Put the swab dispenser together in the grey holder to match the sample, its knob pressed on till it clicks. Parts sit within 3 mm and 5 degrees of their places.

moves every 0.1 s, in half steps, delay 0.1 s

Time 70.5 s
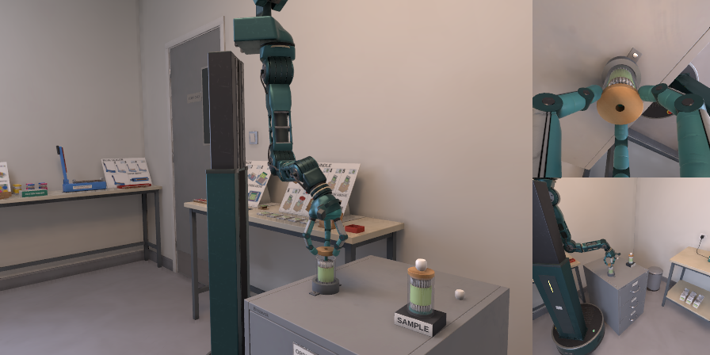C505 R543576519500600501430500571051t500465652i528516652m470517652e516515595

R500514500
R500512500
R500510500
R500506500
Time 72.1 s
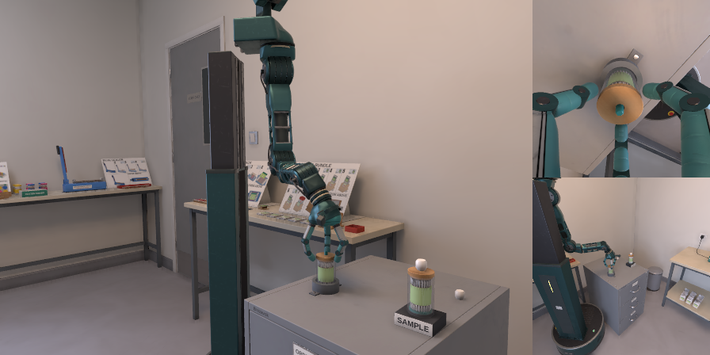C505 R543579519500600501430500571065t500458652i535520652m464521652e516515595

R500474500
R502450501
R507422498500498500500
R515404497500496500500
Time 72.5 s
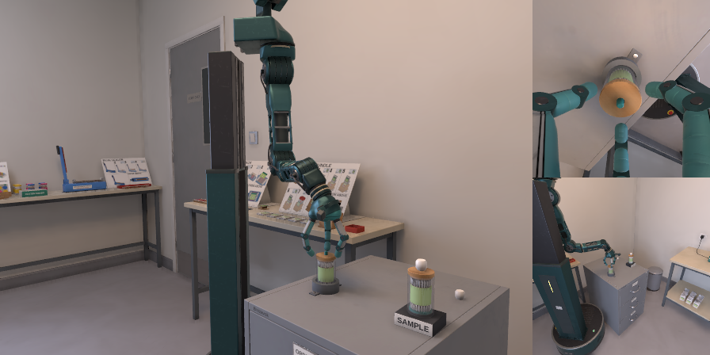C505 R543574519501600500430500571067t500458652i537521652m464521652e515515595

R529398493500494500500
R542402490502494501500
R554408488502492501500
R564414485502490501500
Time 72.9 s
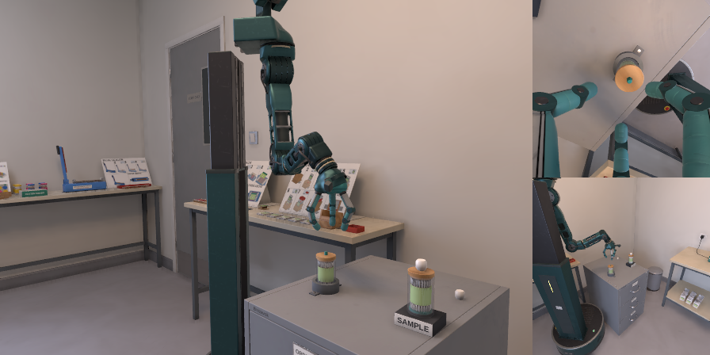C505 R549554518500600500427500569067t500458652i537521652m464521652e518514591

R574424483502488501500
R581430484501486498500
R585436482501486498500
R589440480500486500500
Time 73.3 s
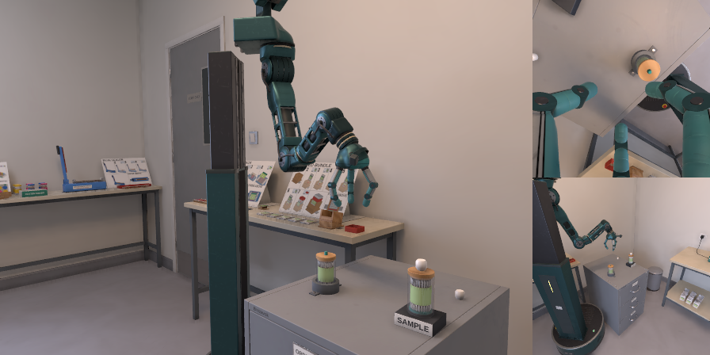C505 R564537514500600500422500562067t500458652i537521652m464521652e526510578

R592446480500486500500
R596450481500484500500
R597454479500484500500
R599458478500484497500
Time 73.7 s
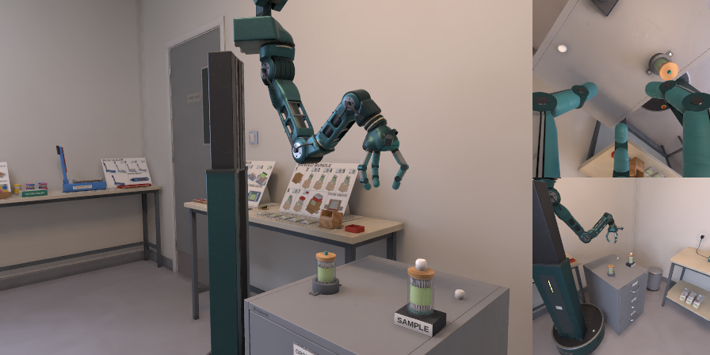C505 R583526510499600501416499554067t500458652i537521652m464521652e538502567

R599464478500484497500
R600466479498484499500
R600468479498484499500
R603472479498484499500
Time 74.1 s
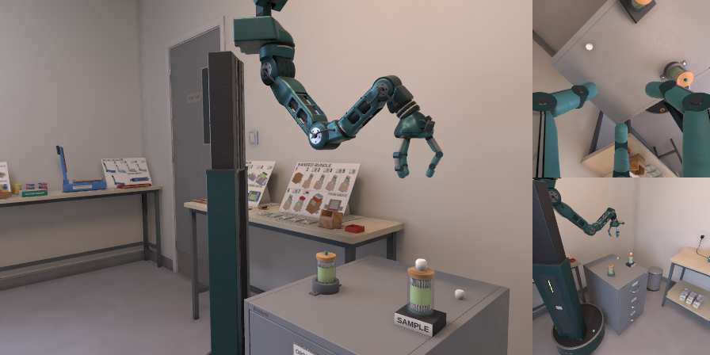C505 R604518506499600501410499544067t500458652i537521652m464521652e551490559

R604476477498484499500
R602480477498484499500
R581488481500486497500
R555496486500490497500
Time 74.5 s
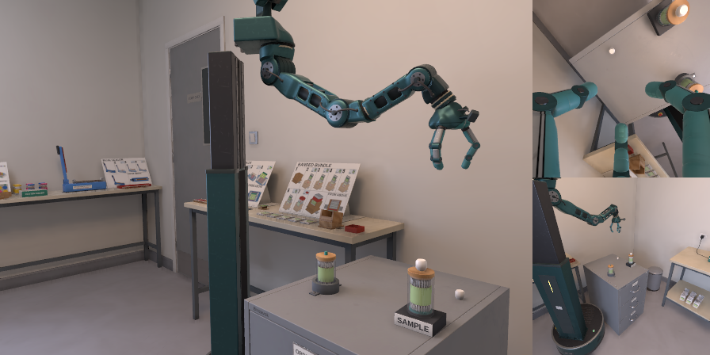C505 R625513501499600501405498533067t500458652i537521652m464521652e565471553

R526502493
R508500496
hold
R500500500498500499500
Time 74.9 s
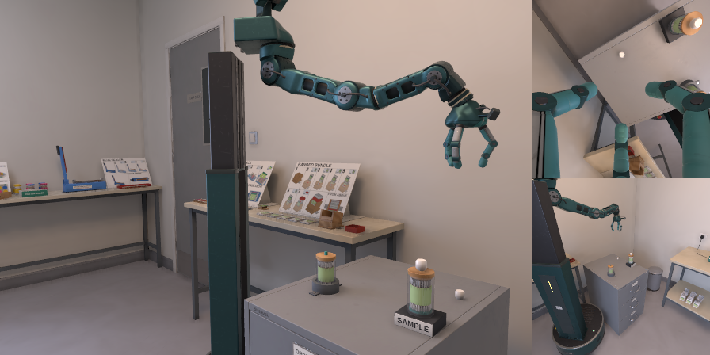C505 R633512500499600501404499528067t500458652i537521652m464521652e570461551

hold
R500502500
hold
R498504499
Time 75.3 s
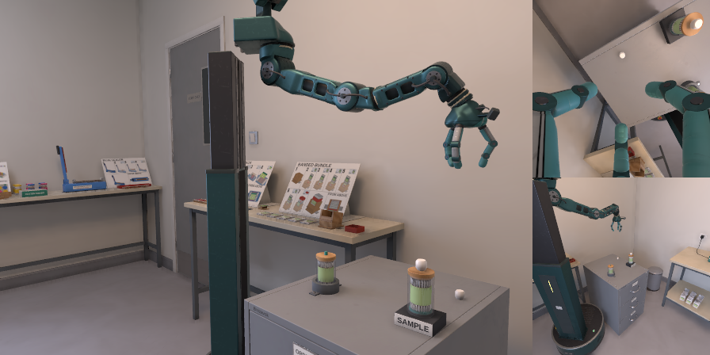C505 R633512500500600500404500528067t500458652i537521652m464521652e569462551

R500510500e500514500
R500520500e500524500
R500528500e500530500
R500534500e500534500
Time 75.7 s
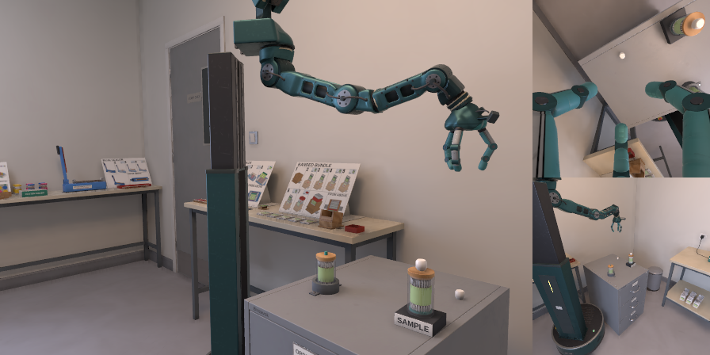C505 R633515500500600500404500528067t500458652i537521652m464521652e569465551

R500542500e500542500
R500548500e500546500
R500554500e499548502
R500554500e499546502
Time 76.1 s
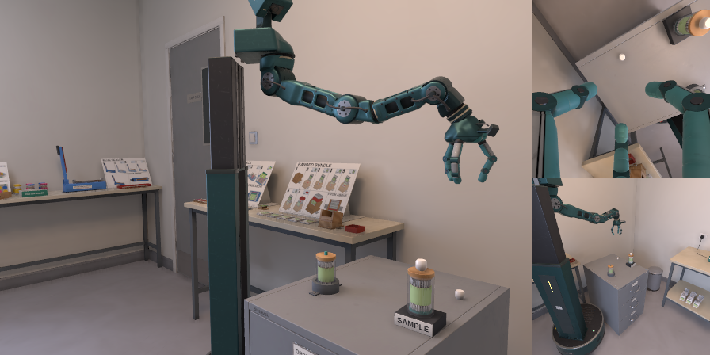C505 R633524500500600500404500528067t500458652i537521652m464521652e569473551

R500546500e500544500
R500544500e500546500
R500544500e500546500
R499546502e500546500
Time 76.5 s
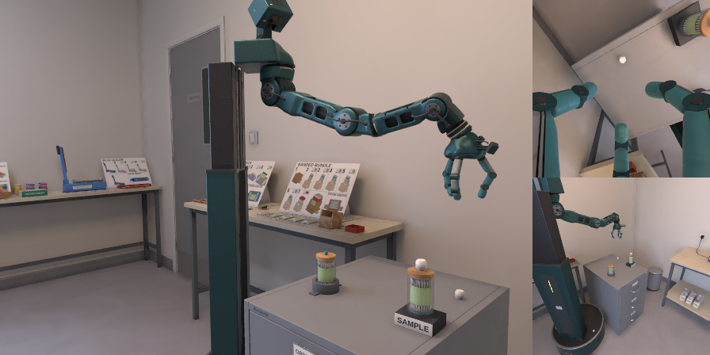C505 R633534500500600500404500528067t500458652i537521652m464521652e569482551

R500542500e500544500
R500542500e500544500
R500544500e500546500
R500546500e500546500
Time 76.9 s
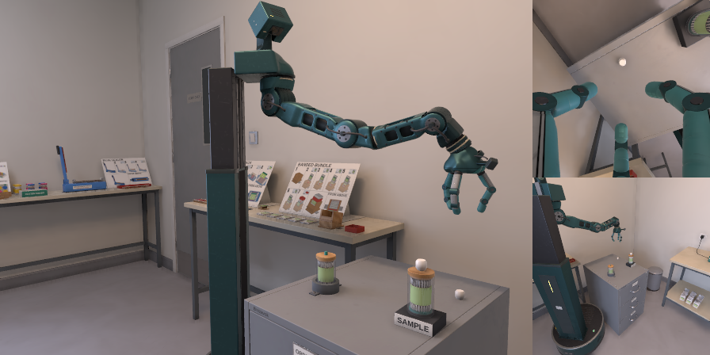C505 R633543500500600500404500528067t500458652i537521652m464521652e569492551

R500548500e500546500
R502544501e500546500
R502544501e500546500
R500546500e500548500
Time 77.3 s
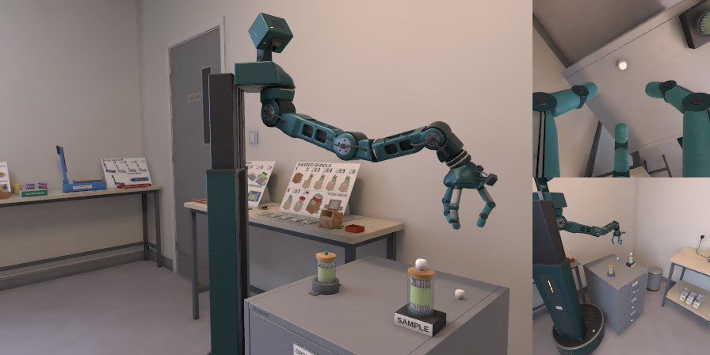C505 R633553500500600500404500528067t500458652i537521652m464521652e569502551

R500546500e500548500
R500548500e499548502
R500548500e500548500
R499546502e500548500
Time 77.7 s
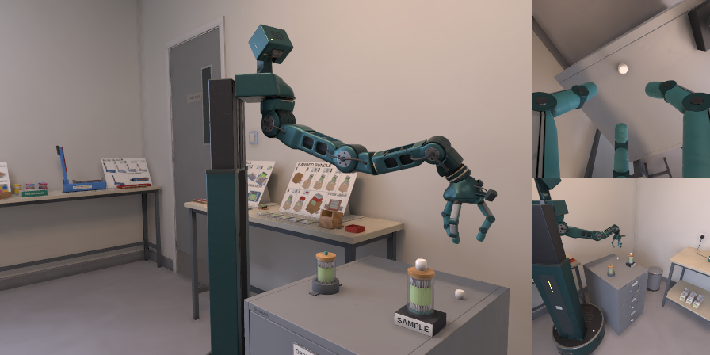C505 R633563500500600500404500528067t500458652i537521652m464521652e569511551

R500546500e500546500
R500546500e500546500
R500546500e500546500
R500546500e500546500
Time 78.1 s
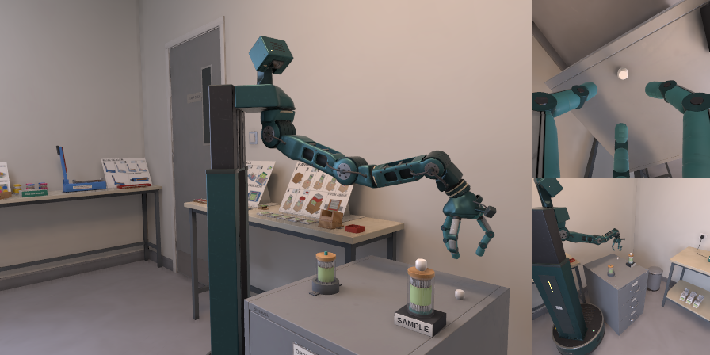C505 R633573500500600500404500528067t500458652i537521652m464521652e569521551

R500544500e500546500
R500544500e500546500
R500542500e500546500
R500538500e500546500
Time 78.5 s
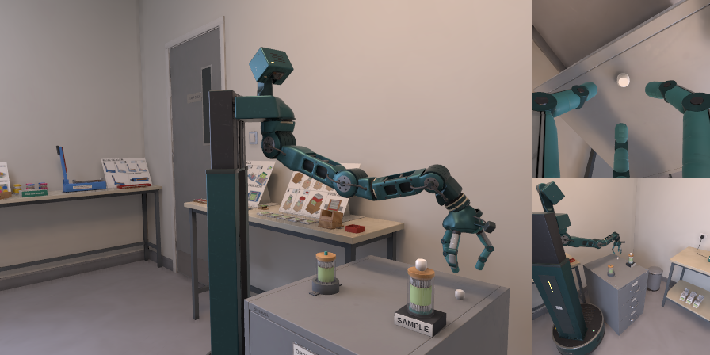C505 R633583500500600500404500528067t500458652i537521652m464521652e569531551

R500530500e500540500
R500522500e500528500
R500512500
R500506500
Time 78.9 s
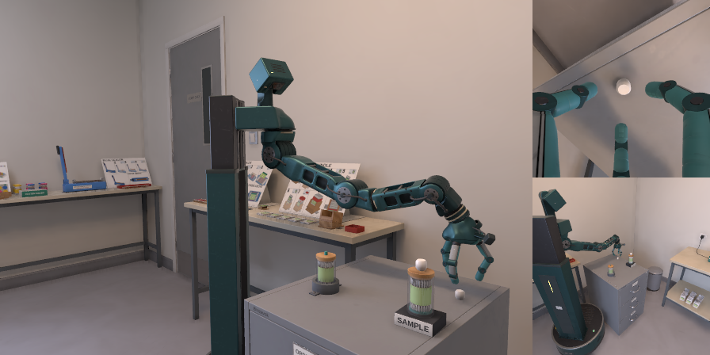C505 R633589500500600500404500528067t500458652i537521652m464521652e569539551

hold
hold
R500506500
R498522499t500505500i495497500m505497500
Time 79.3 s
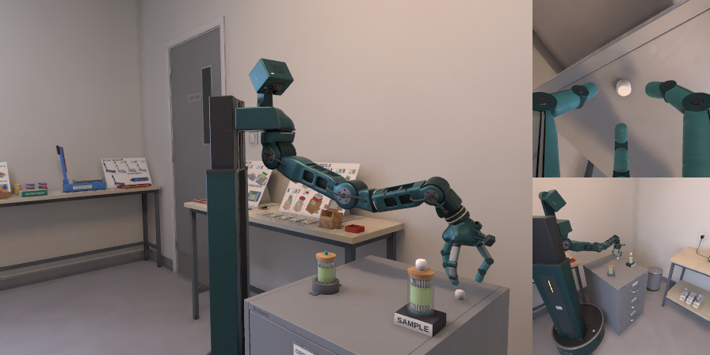C505 R633590500500600500404500528067t500458652i537521652m464521652e569539551

R497542497500502500500t500511500i490494500m510494500
R496550499t500511500i490494500
R500546500t500511500i490494500m510494500
R500532500t500502500i497498499m503498499
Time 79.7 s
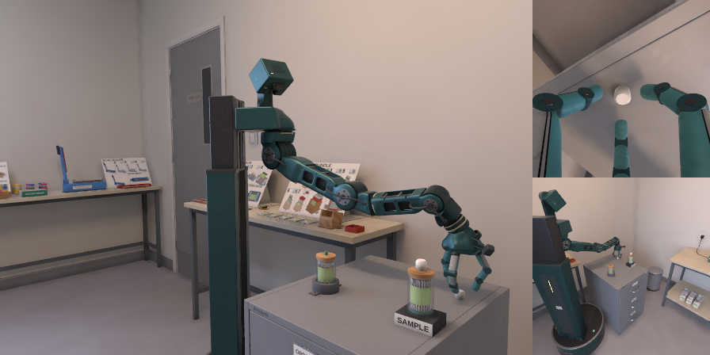C505 R632597499500600500404500529050t500467652i529517652m471517652e569540551

R502518501t500505498i492495497m508496497
Rt500503500i497499500m502499500
R500502500t500503500i497498500m503498500
Rt500498502i502501502m498501502
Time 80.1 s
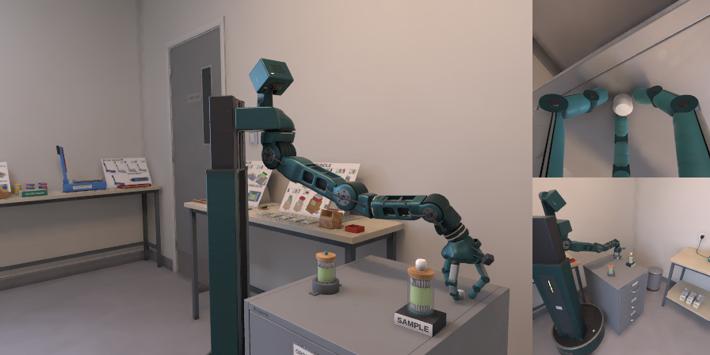C505 R632602499500600500404500529034t500473651i522512651m478513650e569540551

Rt500500501i499499500m501500500
Ri500500501m500500501
Rt500505500i496498501m503498501
Rt500505500
Rt500505500i495497500m504498500
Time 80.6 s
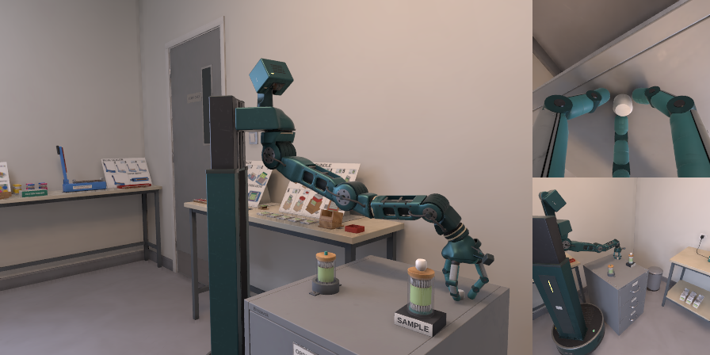C505 R632601499500600500404500529032t500476653i521512653m479512653e569540551

Rt500505500i494497500m505497500
Rt500505500i494497500m505497500
Rt500505500i495497500m505497500
Rt500504498i494497497m505497497
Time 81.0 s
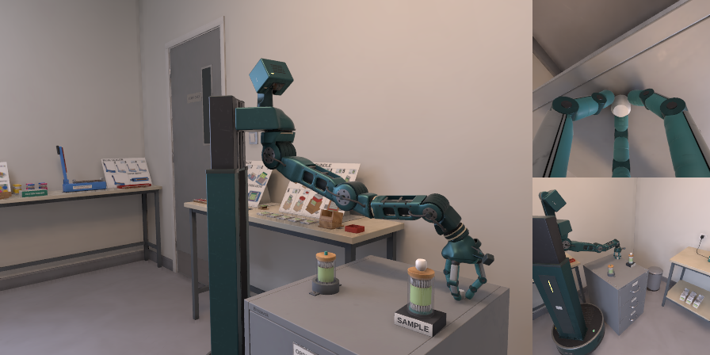C505 R632601499500600500404500529021t500481653i516509654m483510653e569540551

Rt500511494i484491490m515491491
Rt500519489i475486483m524486484
Rt500521488i474485481m526485482
Rt500520489
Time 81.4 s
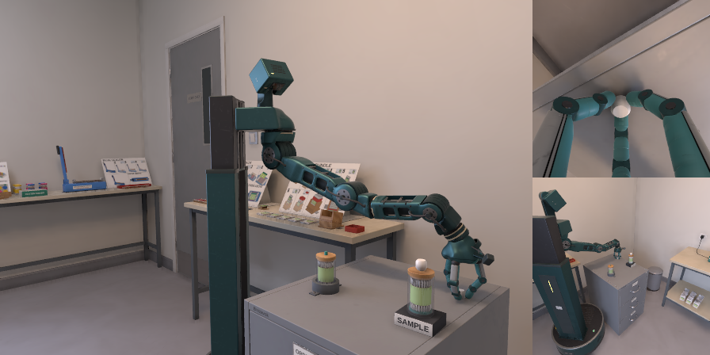C505 R632602499500600500404500529018t500483652i514508652m484509652e569540551

hold
hold
R500498500
R500488500e500490500
R500474500e500474500
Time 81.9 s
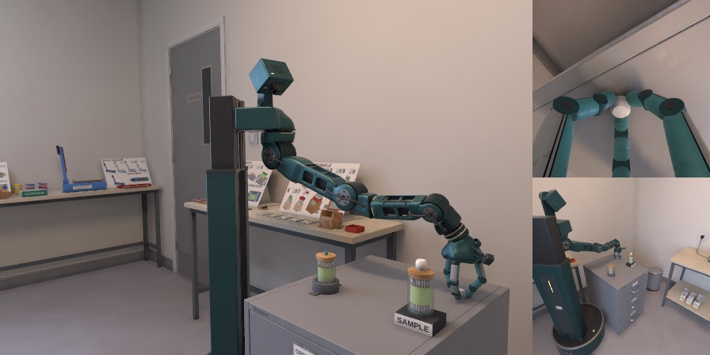C505 R632601499500600500404500529017t500483652i514508652m484509652e569540551

R500460500e500462500
R499452502e500460500
R499446502e500458500
R500448500e500456500
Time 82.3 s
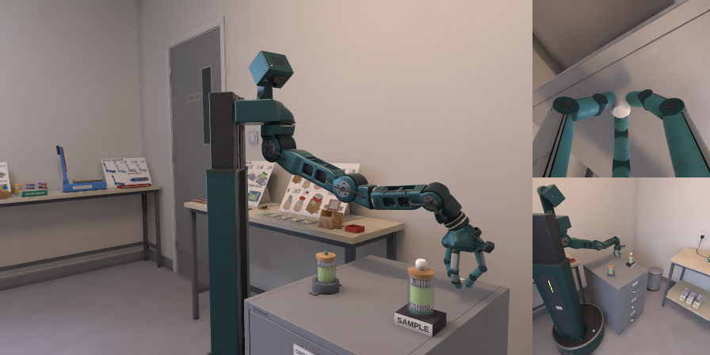C505 R632592499500600500404500529017t500483652i514508652m484509652e569534551

R500456500e500456500
R500458500e500456500
R500460500e500456500
R500460500e500458500
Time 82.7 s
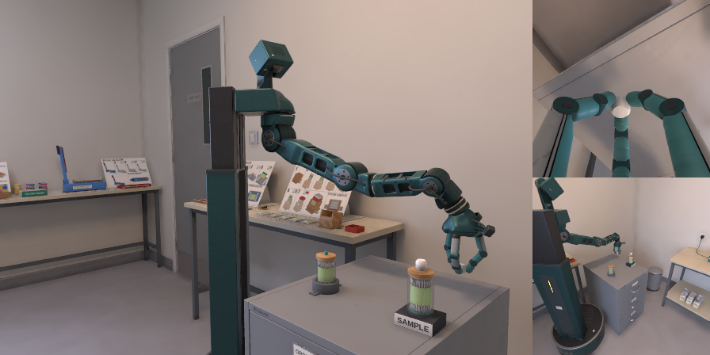C505 R632583499500600500404500529017t500483652i514508652m484509652e569525551

R500458500e500458500
R500456500e500458500
R500456500e500458500
R500460500e500458500
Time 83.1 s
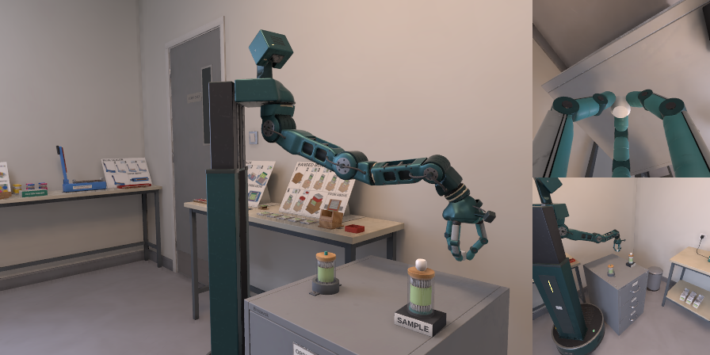C505 R632574499500600500404500529017t500483652i514508652m484509652e569516551

R502460501e500458500
R502462501e500458500
R500468500e500458500
R500482500e500470500
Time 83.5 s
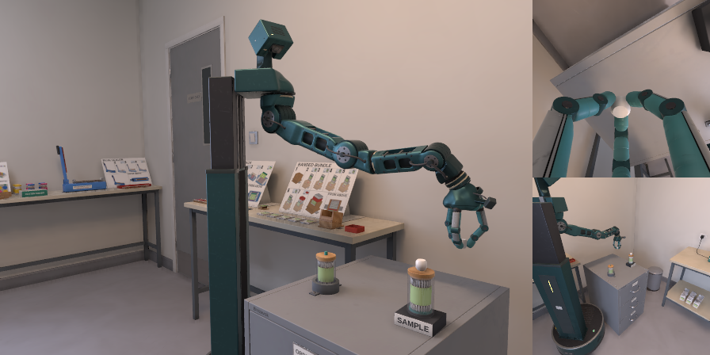C505 R633566499500600500404500529017t500483652i514508652m484509652e569507551

hold
hold
R500500500
hold
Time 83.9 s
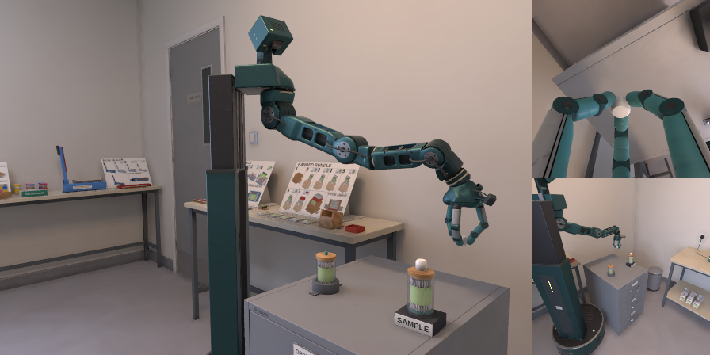C505 R633564499500600500404500529017t500483652i514508652m484509652e569503551

hold
R476498504500504500500
R450498511500508500500
R425502519500512500500
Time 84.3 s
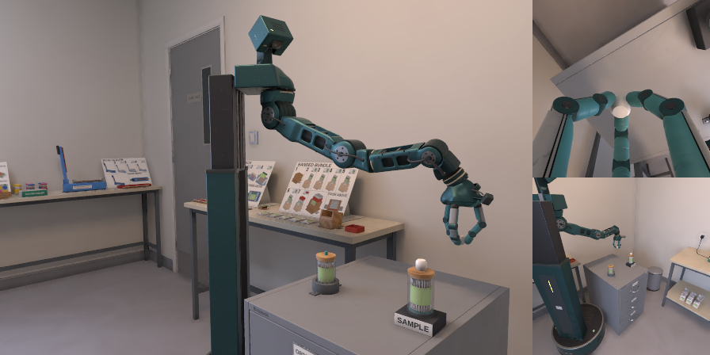C505 R629564500500600500405500531017t500483652i514508652m484509652e568507552

R410500522500514500500
R398500523502516501500
R394500525502516501500
R392500525502518501500
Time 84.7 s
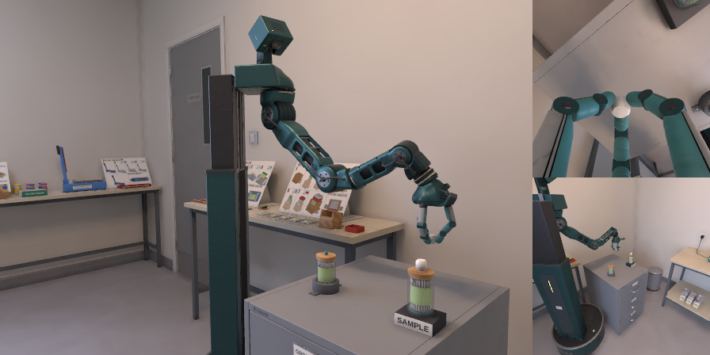C505 R611564504501600500409501540017t500483652i514508652m484509652e556527558

R392500525502518501500
R392500525502518501500
R392500525503516503500
R392502525502516504500
